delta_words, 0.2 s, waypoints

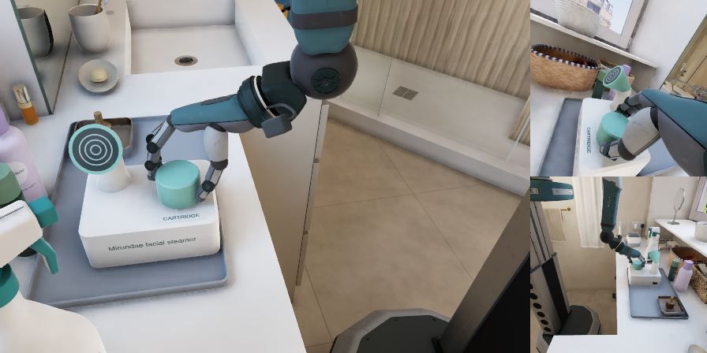R -98 391 432, -32 91 -27, -90 -20 39, 51, tips 16 14 124, 24 80 126, 6 80 124. Base. Camera 1344, 3 66 75, 100 -4 0

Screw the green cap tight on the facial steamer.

R right 1 tipaway 0 close 15t501522496i498488498m500488498 B500500500
